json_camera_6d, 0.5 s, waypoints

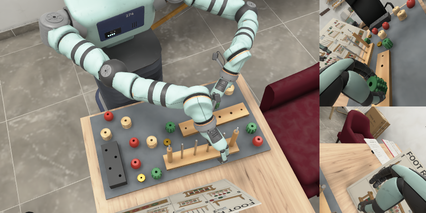R 176 136 954, 5 50 87, 56 71 -44, 43, tips 12 12 105, 17 68 106, 4 67 106. L 204 -17 1142, 5 50 86, 54 -74 40, 30, tips 13 -19 104, 18 -61 105, 3 -62 105. Camera 1077, -5 -50 -86
{"right": {"position": [0.176, 0.136, 0.954], "rotation": [0.829, -0.505, 0.240, 0.557, 0.706, -0.438], "gripper": 0.043, "thumb": [0.012, 0.012, 0.105], "index": [0.017, 0.068, 0.106], "middle": [0.004, 0.067, 0.106]}, "left": {"position": [0.204, -0.017, 1.142], "rotation": [-0.838, -0.451, 0.308, 0.544, -0.739, 0.397], "gripper": 0.030, "thumb": [0.013, -0.019, 0.104], "index": [0.018, -0.061, 0.105], "middle": [0.003, -0.062, 0.105]}}

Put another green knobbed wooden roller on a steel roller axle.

{"right": {"position": [0.083, 0.207, 0.988], "rotation": [0.954, -0.281, 0.107, 0.296, 0.818, -0.494], "gripper": 0.046, "thumb": [0.013, 0.010, 0.105], "index": [0.017, 0.069, 0.106], "middle": [0.004, 0.068, 0.106]}, "left": {"position": [0.181, 0.029, 1.041], "rotation": [-0.871, -0.401, 0.283, 0.489, -0.764, 0.421], "gripper": 0.016, "thumb": [0.014, -0.031, 0.101], "index": [0.017, -0.052, 0.103], "middle": [0.003, -0.057, 0.104]}}
